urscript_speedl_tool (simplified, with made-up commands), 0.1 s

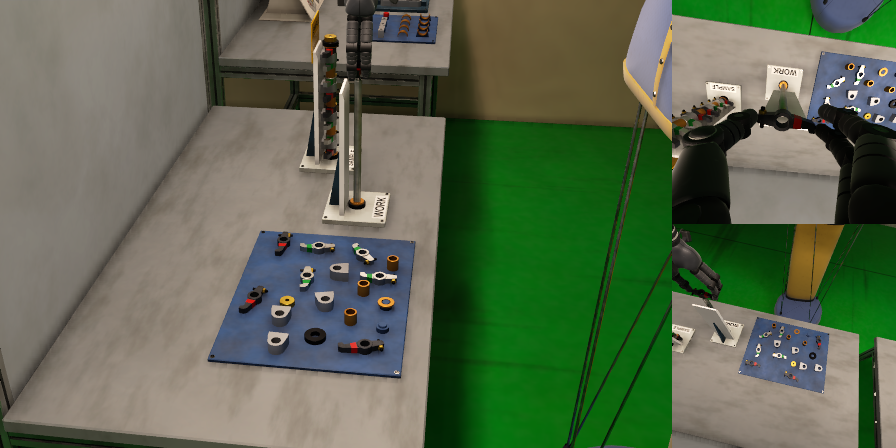R 52 647 1813, 0 100 0, -7 0 -100, 80, tips 0 -47 181, 15 54 178, -15 55 182. Base. Camera 1022, 0 51 86, 100 0 0

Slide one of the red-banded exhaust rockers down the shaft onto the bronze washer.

speedl(in_tool([0.007, -0.006, 0.005, 0.00, 0.00, 0.00]), a=5)
rq_move(146)
set_thumb([0.000, 0.000, 0.000])
set_index([0.000, 0.000, 0.000])
set_middle([0.000, 0.000, 0.000])
set_base([0.000, 0.000, 0.00])
